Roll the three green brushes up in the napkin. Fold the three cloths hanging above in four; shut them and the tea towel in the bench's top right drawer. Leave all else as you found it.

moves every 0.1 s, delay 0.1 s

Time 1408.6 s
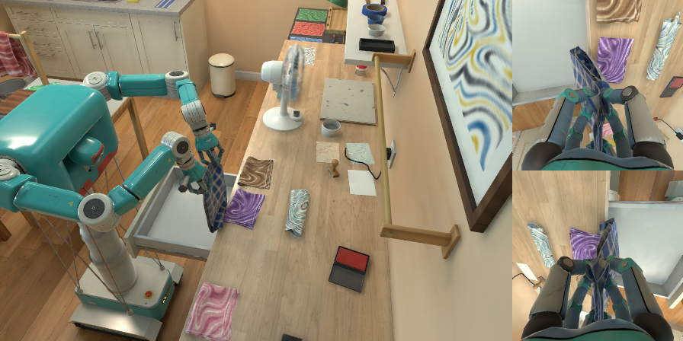C543 R447725470530595503446515583006t500489621i510500621m500508620r490500621e382696420 L452726504527595485582485555005t500511621i507500619m500493619r488500622e412686579

R500517499 L500517500500500501500
R500516500500500501500 L501515500500500501500
R499510499 L500509500
hold
hold
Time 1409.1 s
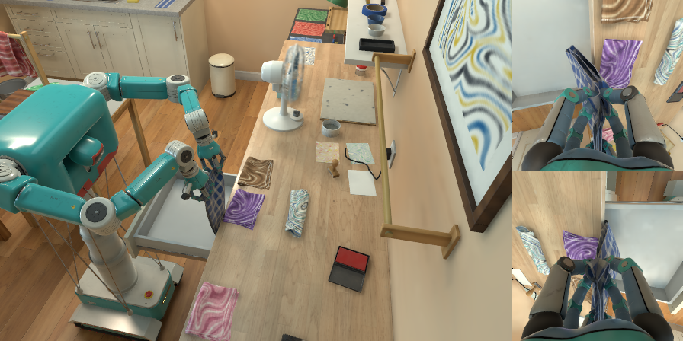C543 R447733470528596503446514583006t500489621i510500621m500508620r490500621e381700421 L453735504525596485582487555005t500511621i507500619m500493619r488500622e412691579

hold
hold
hold
hold
hold
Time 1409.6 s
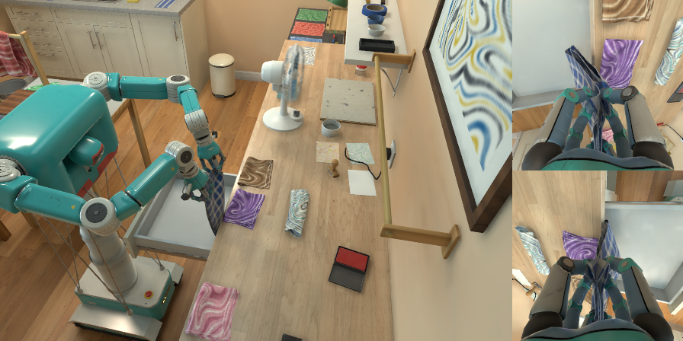C543 R447733470528596503446514583006t500489621i510500621m500508620r490500621e381700421 L453735504525596485582487555005t500511621i507500619m500493619r488500622e412691579

hold
hold
hold
hold
hold
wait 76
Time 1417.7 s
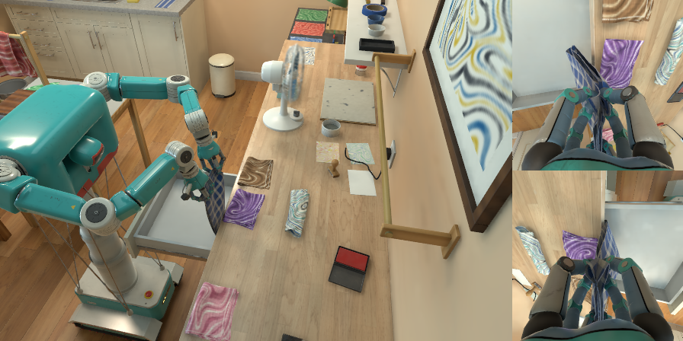C543 R447733470528596503446514583006t500489621i510500621m500508620r490500621e381700421 L453735504525596485582487555005t500511621i507500619m500493619r488500622e412691579

hold
hold
hold
hold
hold
hold
hold
hold
hold
hold
hold
hold
hold
hold
hold
hold
hold
hold
hold
hold
hold
hold
hold
hold
Rt500511494
hold
hold
hold
hold
Rr517500489
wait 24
R499502499501502500500 L501502499501501501500
R499506499501504501500 L503506499501503501500
R499508500500504501500 L504507499500504501500
R499508500500504501500 L504508499500505501500
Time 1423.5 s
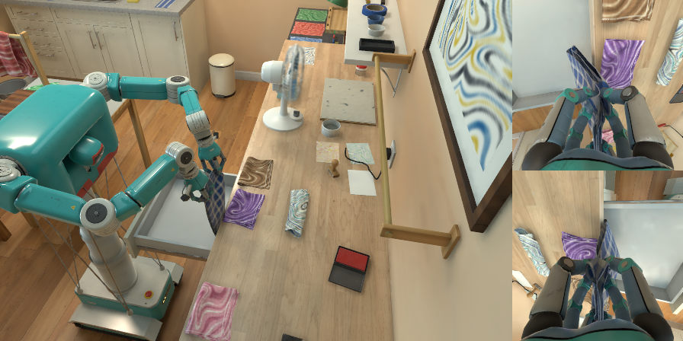C543 R447735470528596503448513584006t500489621i510500621m500508620r490500621e381701421 L454736504524596486584487553005t500511621i507500619m500493619r488500622e412691578

R498508500500505501500 L504507499500505501500
R498509500501505501500 L504507498501504501500
R498509500501504501500 L504508498501504501500
R499508500500504501500 L503508499500505501500
R499507500500505501500t500509495i486500492m500488493r514500492 L503507499500505501500t500493497i492500496m500507496r515500492
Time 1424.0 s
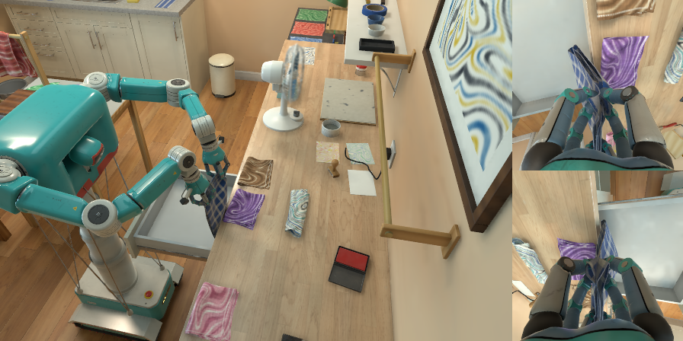C543 R447740470526597501454511588006t500489621i510500621m500508620r490500621e381704422 L456741503521597485588488546005t500511621i507500619m500493619r488500622e412694576

R498507500500505501500t500505498i492500496m500494497r508500496 L504507499500504501500t500497499i498500499m500502499r509500496
R498507500501504501500t500503499i494500498m500496499r506500498 L504507498500504501500i497500499
R498507500501504502500i494500497m500496498r507500497 L503507498501504501500t500496498m500503499r510500495
R498507501501504502500t500504498i493500497 L503507499501504501500
R498507501500504501500t500505498m500494497 L503506499500504501500t500495498i496500498
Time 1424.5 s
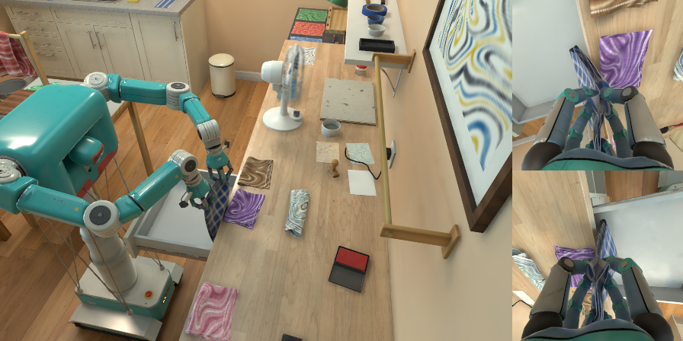C543 R446745470524597500462509592007t500489622i511500621m500509621r489500622e380706423 L458746502517597484592490539007t500512622i507500620m500492620r487500623e411696573

L502503500500503501500m500504498
R499500500500501500500r508500496 L500500500r511500495
hold
hold
Li495500498
Ri492500496
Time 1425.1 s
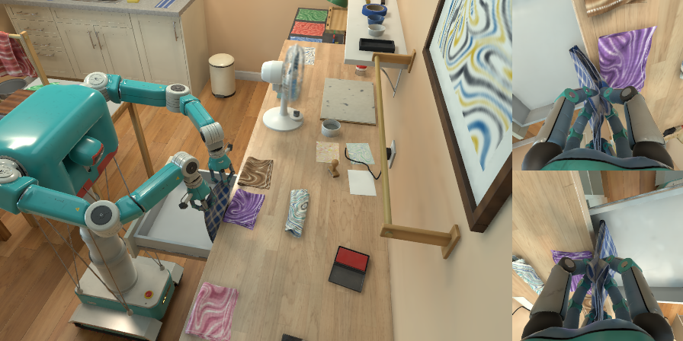C543 R446747470522597499465509593007t500489622i511500622m500509621r489500622e380707424 L459748502515597483593492535007t500512622i507500620m500492620r487500623e411697571

hold
Lm500505498
hold
hold
hold
hold
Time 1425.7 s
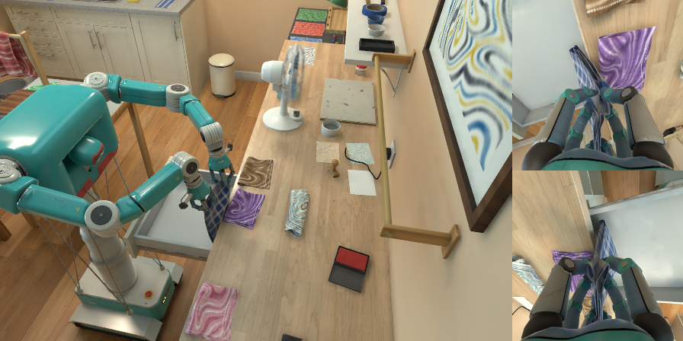C543 R446747470522597499465509593007t500489622i511500622m500509621r489500622e380707424 L459748502515597483593492535007t500512622i507500621m500492620r487500623e411697571

hold
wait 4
R497503500 L497503501
R495507501 L495507501
R494507501500499500500 L493507502500499500500
R493505501500498501500 L491505502500498501500
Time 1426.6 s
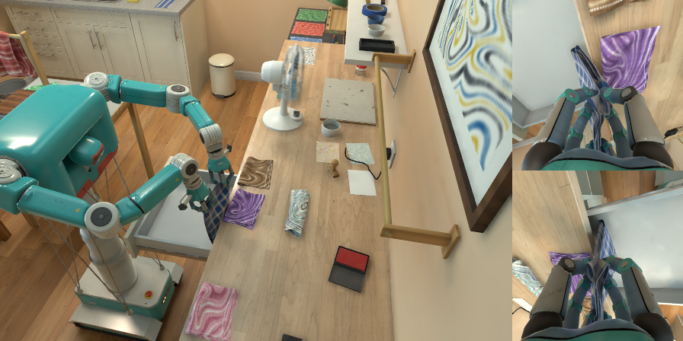C543 R445749470522597499465509593007t500489622i511500622m500509621r489500622e380708424 L458750502515597483593491535007t500512622i507500621m500492620r487500623e411698572

R491503501500498501500 L489503502500498501500t500494497
R490502501501498501500 L488502503501498501500
R490502502501497501500 L488502503501497501500
R491502502 L488502503
R491502502500498501500 L488502503500498501500
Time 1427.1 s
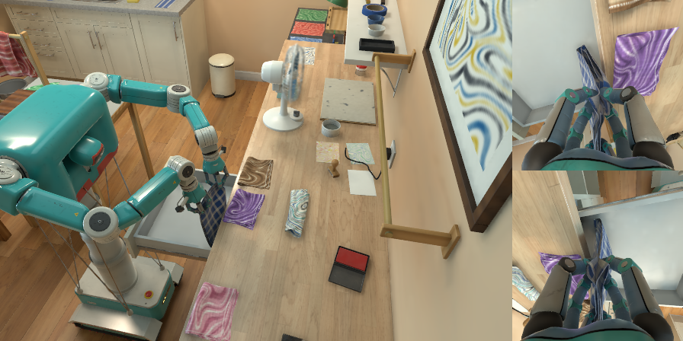C543 R441752471521598501461507592007t500489622i511500622m500509621r489500622e379711422 L453753503514598485592493539007t500512622i507500621m500492620r487500623e411700575

R490502502500497501500 L488502503500498501500
R490502501 L488502503500497501500
R491502501501498500500 L488503503
R491503501501498500500 L488504503501498500500
R491504502500498501500 L489504502501498500500
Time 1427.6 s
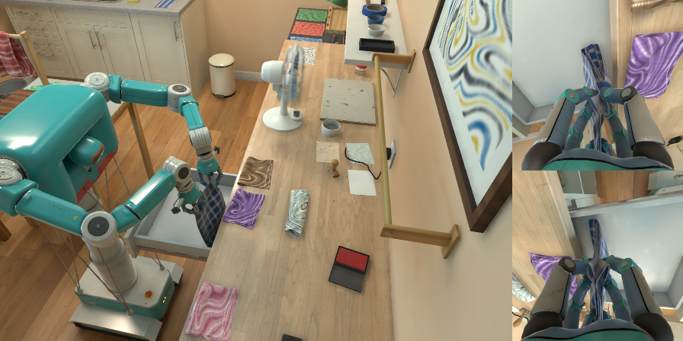C543 R436754472520598503457506590007t500489622i511500622m500509621r489500622e377713419 L447755505513598485590494543007t500512622i507500621m500492620r487500623e410702579

R491505502500498500500 L490505502500498500500
R492505502500498500500 L490505502500498500500
R492505501500498500500 L489505502500498500500
R492505501500498500500 L490505502500498500500e499501505
R492506501500498500500 L490506503500498500500
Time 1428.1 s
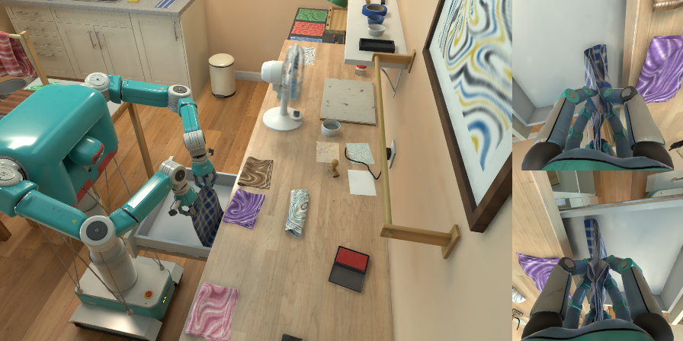C543 R432757473519598503454506588007t500489622i511500622m500509621r489500622e376716418 L441758506514598487589494546007t500512622i507500621m500492620r487500623e410704581

R492505501500498500500 L490505503500498500500
R491506501500498500500 L489506502
R492505501 L490505502500499500500
R495502501500499500500 L493503502
L497500501500499500500
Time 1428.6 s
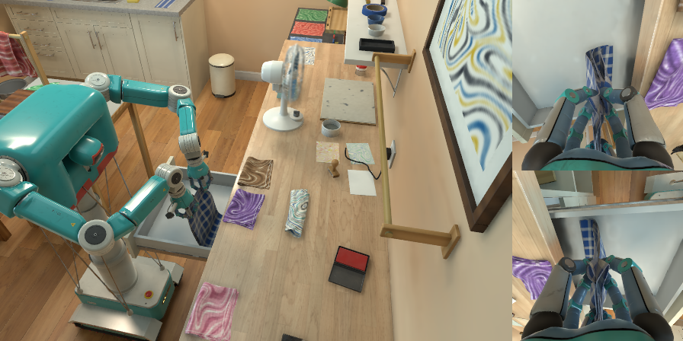C543 R429761473519598504451506587007t500489622i510500622m500509621r489500622e374719416 L437762507514598487587494549007t500512622i507500621m500492620r487500623e409706584

R499499500
hold
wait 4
R495503501 L496503501
R491509502 L491509502
R490511502500499500500 L489512503500499500500
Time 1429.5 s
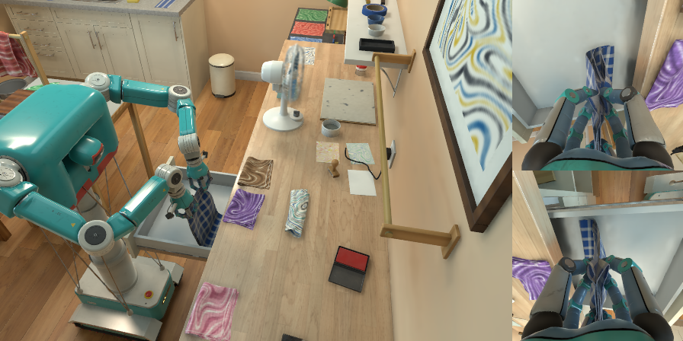C543 R428762473519598504451506587007t500489622i510500622m500509621r489500622e373720416 L436763507514598487587494549007t500512622i507500621m500492620r487500623e409706584

R491511502 L489512503
R491511502500499500500 L490511502500499500500
R490511502 L489511502500499500500
R490511502500499499500 L489511502500499500500
R490511502 L489511503
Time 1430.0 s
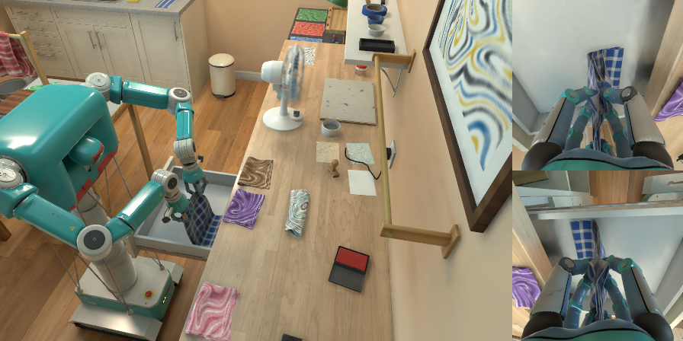C543 R423769474518598504449506586007t500489622i510500622m500509621r489500622e371724415 L431770508514598487586494551007t500512622i507500621m500492620r487500623e407710586

R490511502500499500500 L489512503500499500500
R491511502 L490512503
R491511502500499500500 L490511502500499500500
R490511502 L489511502
R490512502500499500500 L489511502500499500500
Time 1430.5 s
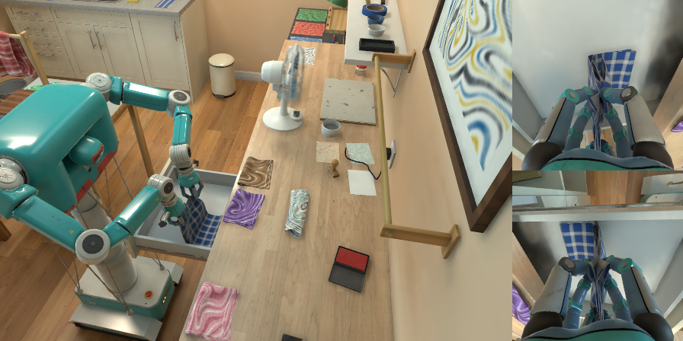C543 R419776476519598504448506585007t500489622i510500622m500509621r489500622e368728414 L426777509515598487585494552007t500512622i507500621m500492620r487500623e406715587

R490511502500499500500 L489511503
R490511502500499500500 L489511503500499500500
R490511502500499500500 L490511503
R490510502 L489511502
R490510502 L489511502500499500500
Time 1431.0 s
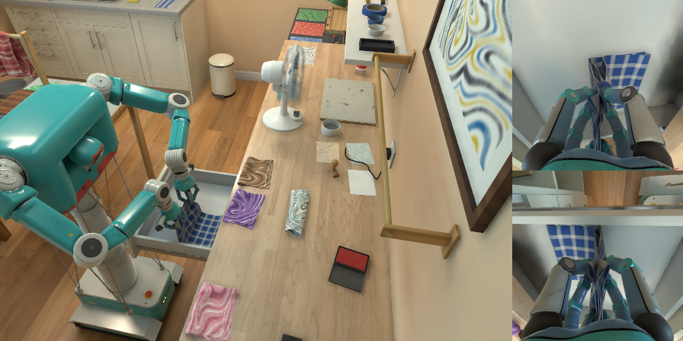C543 R414782476519598505446506584007t500489622i510500622m500509621r489500622e365732413 L420783510515598487584494553007t500512622i507500621m500492620r487500623e404719588

R489510502 L489510503
R489509503500499500500 L489509503
R489509502 L489509503
R489510502 L489510503
R489509502 L488509502
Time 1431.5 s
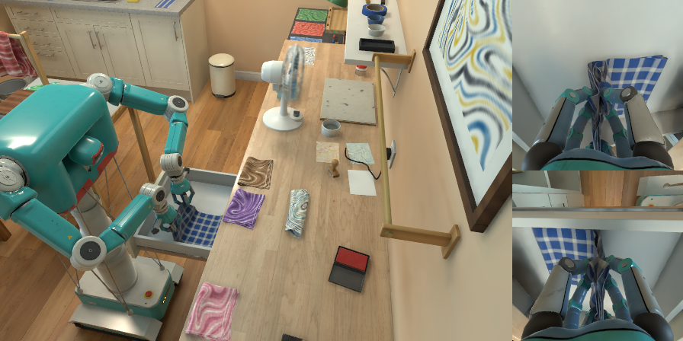C543 R408788478519598505445506584007t500489622i510500622m500509621r489500622e362735413 L415789512515598488584494554007t500512622i507500621m500492620r487500623e402723590

R489509502 L488509503500499500500
R489509502 L489509503
R489509503500499500500 L489510503
R490509503 L489510503
R490509502 L490508503
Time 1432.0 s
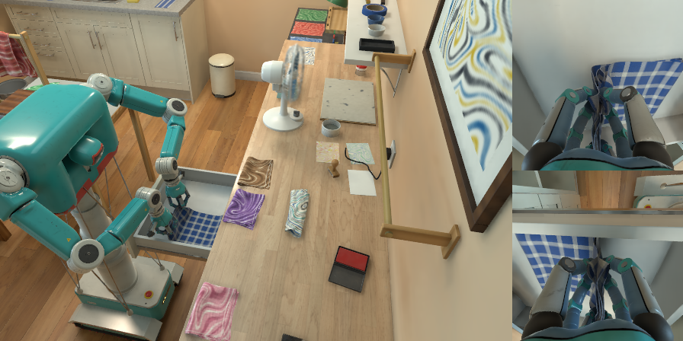C543 R403794479518598505445506583007t500489622i510500622m500509621r489500622e359739413 L409795513515598488584494555007t500512622i507500621m500492620r487500623e399727591

R490508502 L490508502
R491507501 L490508502
R491506501 L491507502
R491506501 L492506502
R491506502 L492506502
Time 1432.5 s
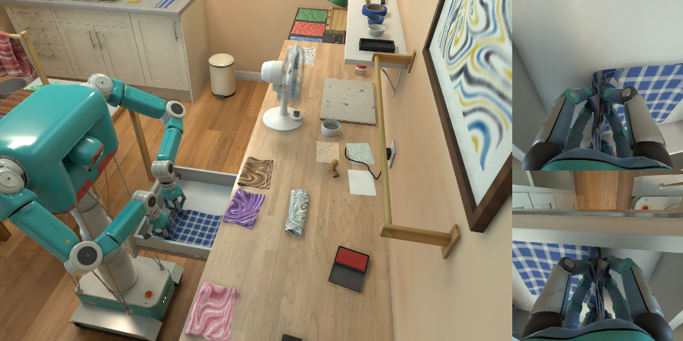C543 R398799480518598505445506583007t500489622i510500622m500509621r489500622e357742413 L404800514515598488584494555007t500512622i507500621m500492620r487500623e397730591

R492506502 L492505502
R495503501 L494503502
hold
hold
hold
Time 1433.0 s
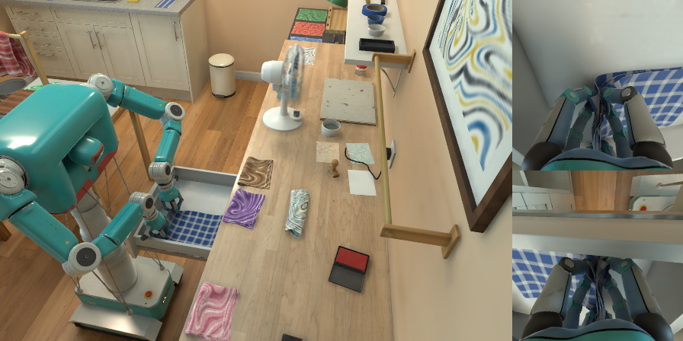C543 R395802481518598505445506583007t500489622i510500622m500509621r489500622e355743413 L401803515515598487584494555007t500512622i507500621m500492620r487500623e396732592

R499499500i493500497 Lt500495498i496500498m500504498
Rt500504498i494500497m500495498r507500497 L499499501t500496498m500503498r510500495
R498499501t500502499i497500498m500498499r504500498 Lt500498499i500500499m500500499r506500497
R498499501t500497500i503500500m500504501r498500500 L498500501t500502500i506500501m500495502r500500499
R497499501t500493501i508500501m500509502r493500501 L497499501t500507501i511500502m500490503r494500500
R496499501501500501500i507500502 L496499501501499501500t500506501r495500500
R495499501501500502500t500493501i508500501m500508501r493500501 L495498501501499502500t500507501i508500502m500491502r493500501
R495498501500500503500i505500501 L495498501500500503500t500504500i505500501m500495500r495500500
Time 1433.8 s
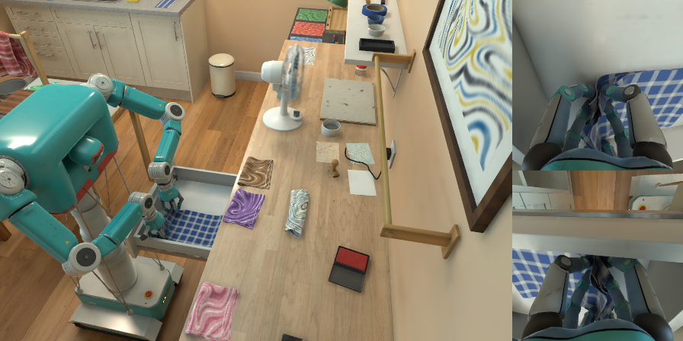C543 R394802481518598505445505583019t500483623i516500622m500516623r484500623e355744413 L400803515514598488583494555020t500518623i516500622m500484623r483500623e396733592

R495498502500500503500t500497500i504500500m500504500r496500500 L495499501500500503500t500503500i504500501m500496500r496500500
R496499502501500502500t500497500i504500500m500504500r496500500 L495499501t500503500i504500500m500497500r497500500
R495499501501500502500 L495499501501500502500t500502500
R495499501500500502500t500497500i503500500m500503500r497500500 L495499501501500503500t500503500i503500500m500497500r497500500
R495499501500500502500 L495498501
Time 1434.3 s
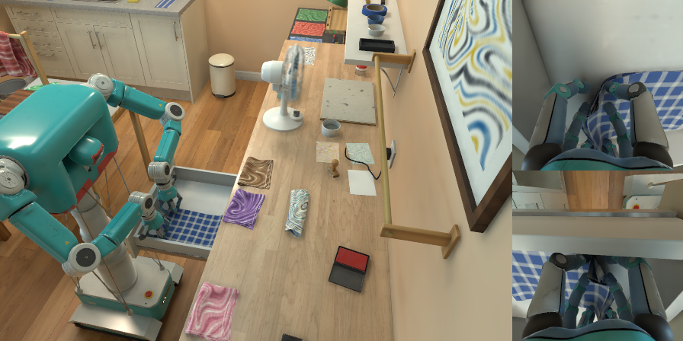C543 R392802482513599506445502583032t500477623i523500623m500523623r477500623e354744413 L397803516510599489583498555032t500523623i522500623m500478623r478500623e395733592

R495498501501500503500t500498500i502500500m500502500r498500500 L496498501500500502500i502500500m500498500r498500500
R497493501501500503500 L497494502501501503500
R498489501500500503500t500499500 L498489501501500503500t500501500i502500500m500498500r499500500
R499487501500500503500i501500500m500501500r499500500 L499487501500500503500m500499500r499500500
R500486501501500503500t500497500i503500500m500503500r497500500 L500486501500500503500t500502500i503500500m500497500r497500500
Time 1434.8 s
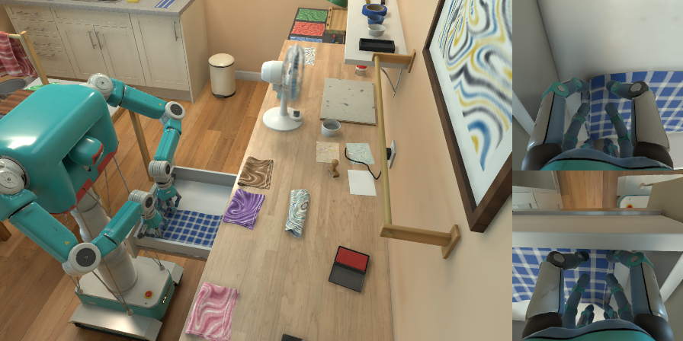C543 R390800482508599507445499583037t500475623i525500623m500525623r475500623e355743413 L396801516505599490584501555037t500525623i525500623m500475623r475500623e396732592

R506480501500500499500 L506480501500500500500t500502500
R511474501499500496500t500496500i504500500m500504500r496500500 L511473501499500496500t500503500i503500500m500496500r496500500
R515471502499500494500 L514471502499500494500t500503500i503500500
R515470502499500494500t500497500i504500500m500504500r496500500 L515470502499500494500t500503500i503500500m500497500r497500500
R515470502499500494500 L514470502499500494500t500503500i503500500m500497500r497500500
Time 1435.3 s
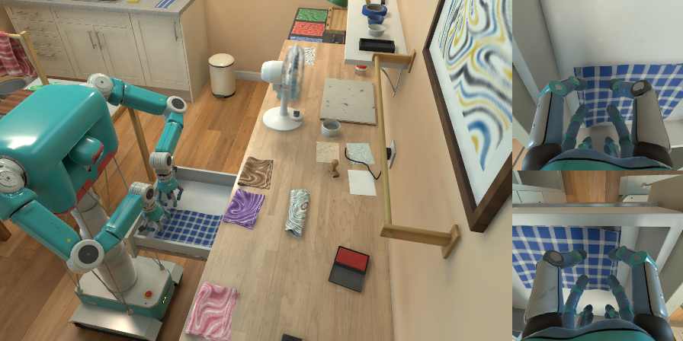C543 R394789483511599507445501583045t500471623i529500623m500529623r471500623e359739413 L400790517508599489584500555044t500529623i529500623m500471623r471500623e399725594

R513473502499500494500t500498500 L513472502499500494500
R508482502499500496500 L508482502
L503493501
hold
hold
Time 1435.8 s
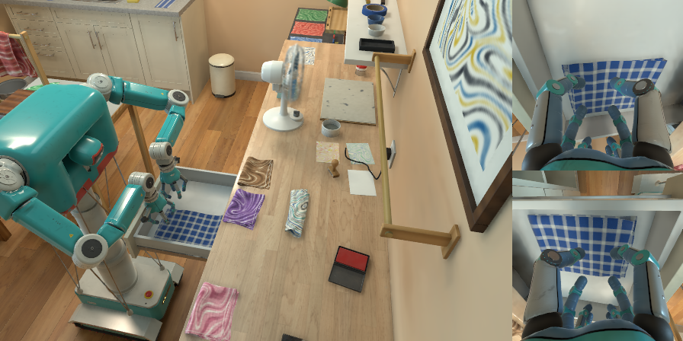C543 R400778484519598505445506583050t500468623i532500623m500532623r468500623e364734414 L406780518515598488583494555050t500532623i531500623m500468623r469500623e402719596

R505497499499500496500 L513491493500500497500t500504500i504500500m500496500r496500500
R511496497498500493500t500499500i501500500m500501500r499500500 L527483487500501495500
R513495496498500491500 L533479485501501495500t500508500i509500500m500492500r491500500
R513496496498500491500t500499500i501500500m500501500r499500500 L532481486501501495500t500503500i503500500m500497500r497500500
R513495497498500491500i501500500m500501500r499500500 L532480486501501495500t500509500i510500500m500491500r491500500
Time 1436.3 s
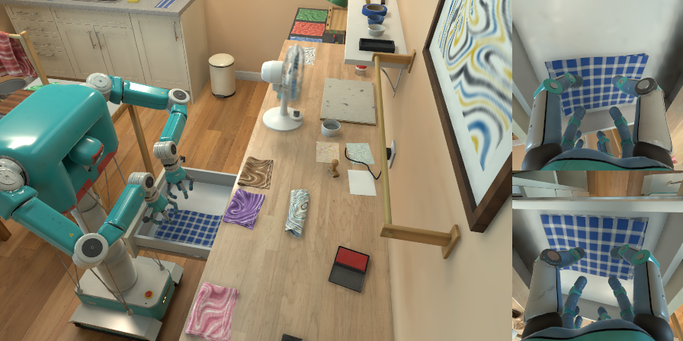C543 R404777482527596503446513583051t500467623i532500623m500532623r468500623e365733414 L415774514520597489583489554059t500536623i536500623m500464623r464500623e405715592

R513495497498500490500t500499500i501500500m500501500r499500500 L532480485500501495500t500503500i504500500m500496500r497500500
R513495496499500490500 L532480485500500495500t500510500i511500500m500489500r489500500
R513495496499500491500t500499500i501500500m500501500r499500500 L532480486501500495500t500503500i503500500m500496500r496500500
R513495497498500491500 L533479486501501494500t500510500i510500500m500490500r489500500
R513495497498500491500t500499500i501500500m500501500r499500500 L532480486500501494500t500504500i504500500m500496500r496500500
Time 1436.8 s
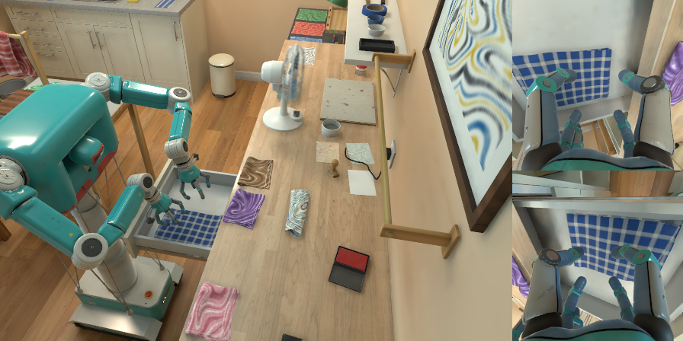C543 R412775480543590500449524582054t500466623i533500623m500533623r467500623e365731413 L433764506528595490583481553079t500546624i546500624m500454624r454500624e408708583

R513495496498500490500i501500500m500501500r499500500 L532480486500501495500t500511500i511500500m500489500r489500500
R513495496498500490500t500499500i501500500m500501500r499500500 L532481486501501495500i509500499m500491499r491500499
R512496496498500491500i501500500m500501500r499500500 L530488488500501494500
R512496497498500491500t500499500i501500500m500501500r499500500 L528495490499501494500t500503499
R513495497498500491500i501500500m500501500r499500500 L528499492498501494500i502500500
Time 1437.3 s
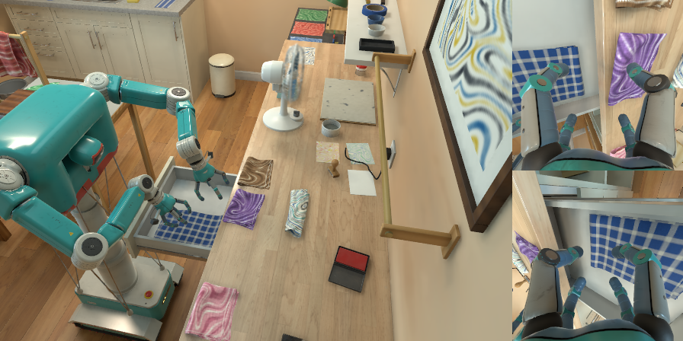C543 R420773478558581497454536581056t500465623i534500623m500535623r466500623e366730412 L451756498537592490581473551102t500558624i557500623m500443623r442500623e410702573

R512495497498500491500 L528499492498501494500m500499500
R507497498 L527499492498501494500
R502498500500500498500 L527499492498501494500
L527499492498502494500
L527499492498502494500
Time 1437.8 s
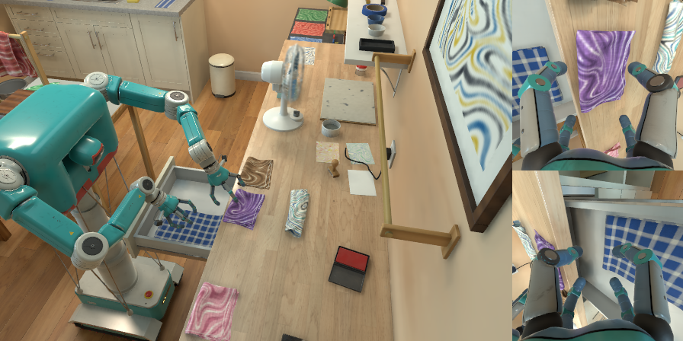C543 R425772477567574495458543580057t500464623i535500623m500535623r465500623e366730412 L467756494546588486579466551105t500559623i559500623m500441623r441500623e410702566

L528499492498501494500
L525500492498501495500
L515504495
L505509499500500498500
L500513500
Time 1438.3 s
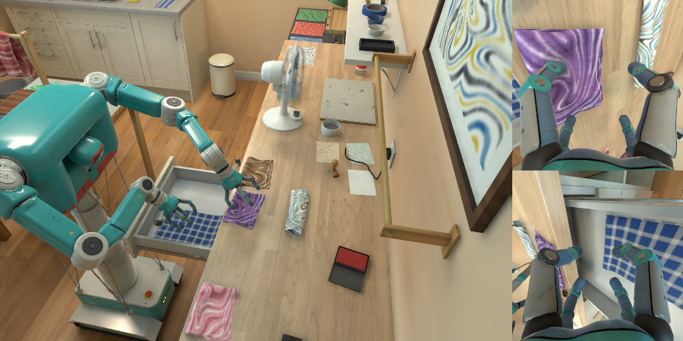C543 R425772477567574495458543580057t500464623i535500623m500535623r465500623e366730412 L480757490553583483578461550105t500559623i559500623m500441623r441500623e408703556

L499513501
L499508500
L499505500
L498504500
L499504500
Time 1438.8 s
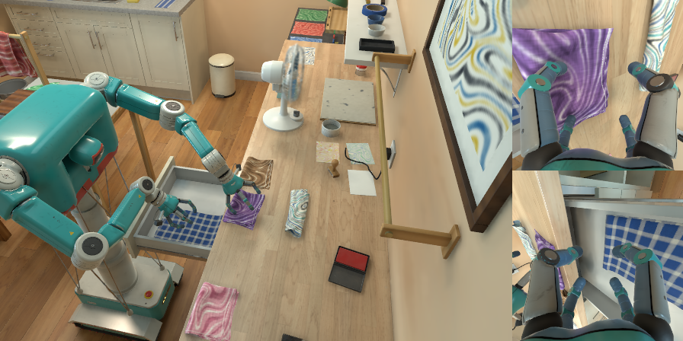C543 R425772477567574495458543580057t500464623i535500623m500535623r465500623e366730412 L481763490553583483577460550105t500559623i559500623m500441623r441500623e407706554

L499504500
L499503501
L499501501
hold
hold
hold
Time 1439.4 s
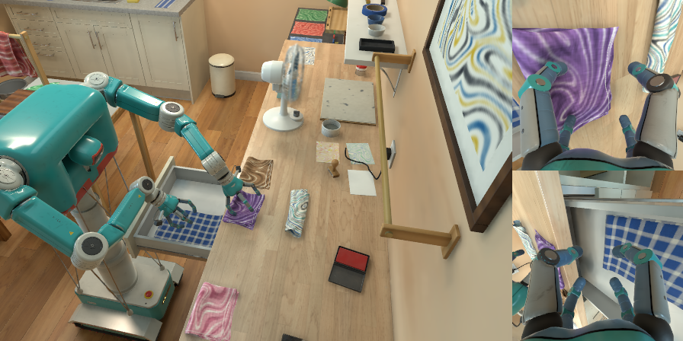C543 R425772477567574495458543580057t500464623i535500623m500535623r465500623e366730412 L480765490553583483577460550105t500559623i559500623m500441623r441500623e406707554

L496501501500499500500
L493501502500498500500
L492501503500498500500
L491500503500497500500i501500500
L491500503
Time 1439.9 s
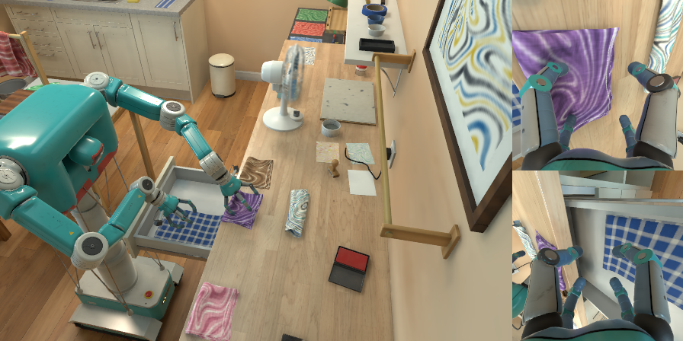C543 R425772477567574495458543580057t500464623i535500623m500535623r465500623e366730412 L478765490554583484576460551103t500559623i558500623m500442623r441500623e407707556

L492500503500498500500i502500500m500498500
L495500502
L497500501500499500500
Li502500500m500498500
hold
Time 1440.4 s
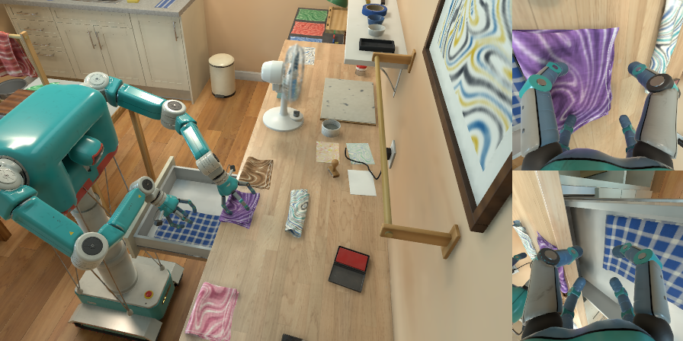C543 R425772477567574495458543580057t500464623i535500623m500535623r465500623e366730412 L476765491554583486575460554104t500559623i558500623m500442623r441500623e407708558

Li503500499m500497500
L496501501500498500500e501498501
L494501502500497500500
L492501503500496500500i503500500
L492501503500496500500
L492501503500496500500
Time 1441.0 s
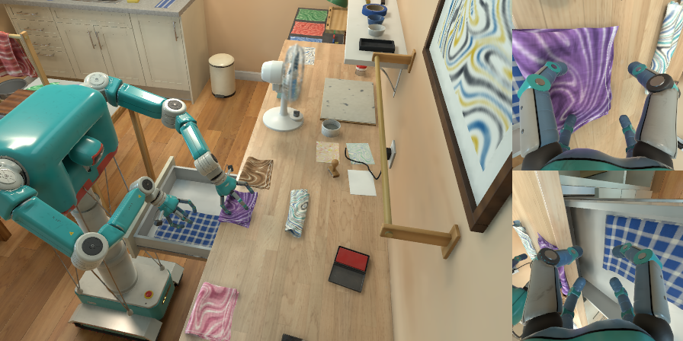C543 R425772477567574495458543580057t500464623i535500623m500535623r465500623e366730412 L474765492555583488573461556104t500559623i559500623m500442624r441500623e408707559

L493501503500496500500m500496499
L495501502500497500500
hold
hold
hold
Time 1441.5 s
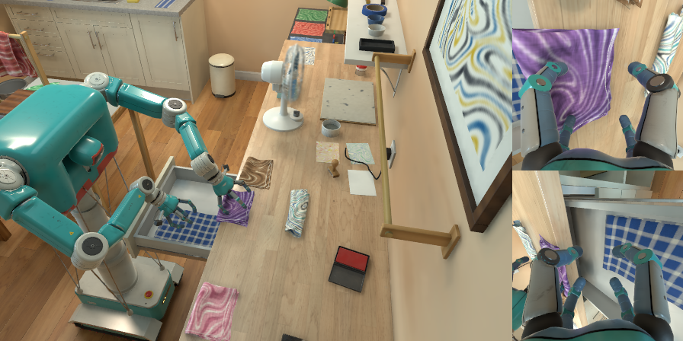C543 R425772477567574495458543580057t500464623i535500623m500535623r465500623e366730412 L472765493555583491569461560106t500559623i559500623m500440623r441500623e408707560

Rt500499500i501500500m500501500r498500500 L498493501m500498500
Rt500498500i502500500m500502500 L497485501500501500500
Rr498500500 L498479501i501500500m500501500
R500498500t500496500i504500500m500504500r496500500 L496479503500501499500t500498500i496500500m500504500r502500500
R504498499500500499500t500497500 L487488511498502497500t500494501i492500501m500508501r509500501
R508497499t500497500i504500500m500504500r496500500 L478499521497503496500t500497500i497500500m500503500r504500500
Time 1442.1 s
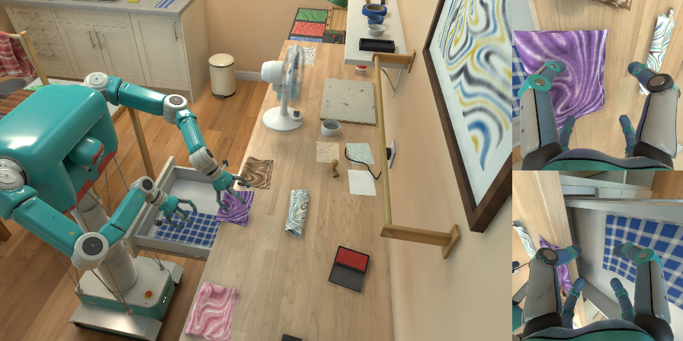C543 R425772477567574495458543580062t500462623i537500623m500537623r462500623e366730412 L471758493555583490570460559105t500559623i560500623m500440623r441500623e409704563

R510497500499500498500t500497500i504500500m500504500r497500500 L472504526496503495500t500496501i493500501m500507501r508500501
R510497500t500496500i504500500m500504500r496500500 L471504525496503494500t500488501i481500500m500519500r518500500
R509497499500500498500t500496500i504500500m500504500r496500500 L471504523496504495500t500498500i497500500m500503500r501500500
R511497499t500497500i504500500m500504500r496500500 L473505523496504495500t500501499i498500499m500502499r501500499
R513497503500500499500t500498500 L481509518498502496500t500504499i507500499m500493499r492500499
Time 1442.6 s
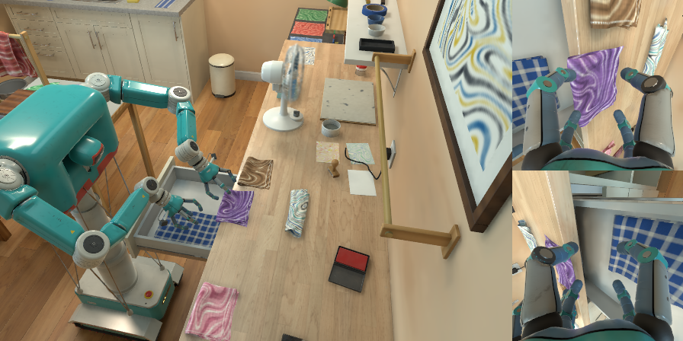C543 R430771476569572495460544580073t500457623i543500623m500543623r457500623e367729413 L457759505562576481570458558080t500548624i545500624m500455624r456500624e408708585

R516498506499500499500t500498500i502500500r498500500 L490513510499500497500t500501500i504500500m500497500r496500500
R518498507 L495515506499500498500i503500500
R518498508500500499500t500498500i502500500m500502500r498500500 L495515507500500498500t500499500i500500499
R518498509t500499500i501500500r499500500 L494515508500500498500i499500500
R516498508i501500500m500501500 L494514507500500497500t500499500
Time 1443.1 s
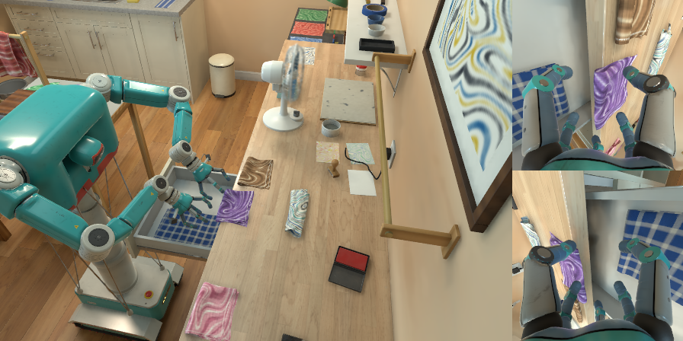C543 R439771479570571494461545580078t500454623i546500623m500546623r454500623e370727418 L452767511566572478568456558089t500552623i551500623m500449623r449500623e405713594

R510498504500500499500 L496508504
R503498501
hold
L499499500
R500499500t500501500i499500500m500499500r501500500 L501499500t500498500i498500500m500502500r502500500
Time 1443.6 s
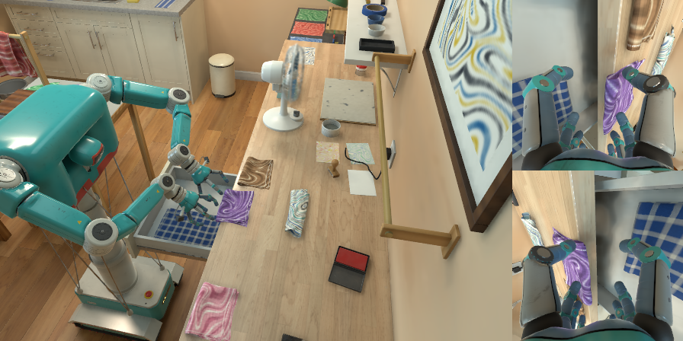C543 R444771481571570494461546580080t500453623i546500623m500547623r454500623e372726422 L450771513567570478567454558089t500551623i550500623m500449624r449500623e404716595

R507500498t500505500i493500500m500493500r507500500 L507500498t500496500i494500500m500506500r506500500
R514501496t500503500i497500500m500497500r502500500 L514501495t500498500i498500500m500502500r503500500
R517502496t500505499i493500499m500493499r507500499 L517503494t500498500i496500500m500503500r504500500
R517502496t500501500i499500500m500499500r501500500 L518502495t500493499i490500499m500510499r510500499
R513501496i501500500m500501500r499500500 L514500496t500501500i499500500m500501500r501500500
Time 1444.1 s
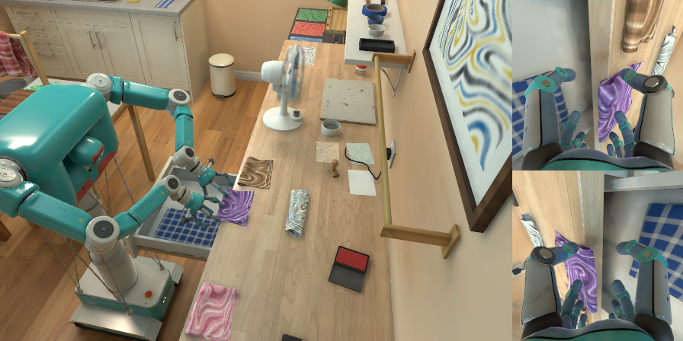C543 R451772480571570494461546580069t500458623i541500623m500541623r459500623e373725423 L456772511567571478567454558081t500548623i546500623m500453624r454500623e404716592

R509499497i501500500m500501500r499500500 L510499497t500495499i493500499m500508499r508500499
R508499498 L508500499t500501500i504500500m500497500r497500500
R509499499t500501500i499500500m500499500r501500500 L509499499t500499500i503500500m500498500r498500500
R508499499t500505499i493500499m500494499r507500499 L509499498
R507499498t500501500i499500500m500499500r501500500 L508499498i501500500
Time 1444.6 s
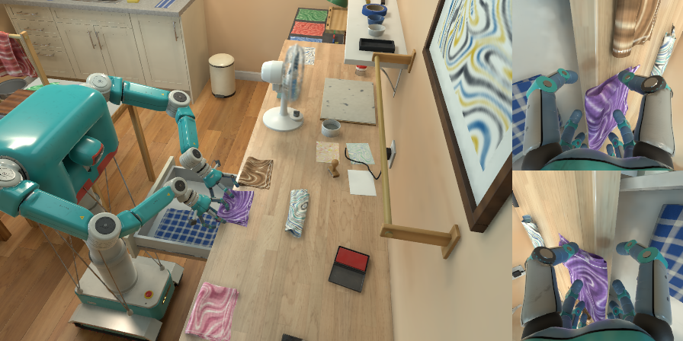C543 R456772479571570494461545580070t500458623i541500623m500541623r459500623e374724426 L463773510567570478567454558075t500545623i544500623m500456623r457500623e405716589

R504499499 L504499499
Rm500502501 L501498500
hold
Ri500500501m500500501r501500500 Lm500501500r501500500
Rt500505499i494500499m500493499r507500499 Lt500495500i493500500m500507500r507500500
Rt500502500i498500500m500498500r501500500 L498499501t500497500i497500500m500502500r502500500
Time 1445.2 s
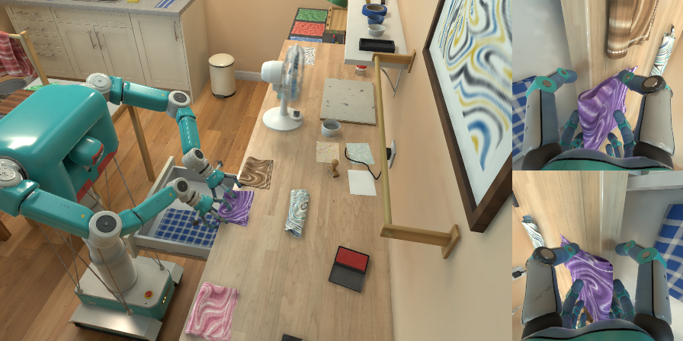C543 R458772478571570494461545580068t500459623i540500623m500541623r460500623e374723427 L464773509567570478567454558076t500545623i545500623m500456623r456500623e405716588

Rt500506499i492500499m500492499r507500499 Lt500494499i492500499m500508499r508500499
Rt500499500i502500500m500501500r498500500 Lt500501500i501500500m500499500r499500500
Rm500502500 Lt500501500r498500500
Rt500500501i501500501m500501501r499500501 Lt500499500i501500500m500499500r499500500
Lt500498500i499500500m500501500
R498498500t500501500i499500500m500498500r501500500 L498499500t500499500
Rt500505499i492500499m500491498r508500499 Lt500496500i492500499m500508499r508500499
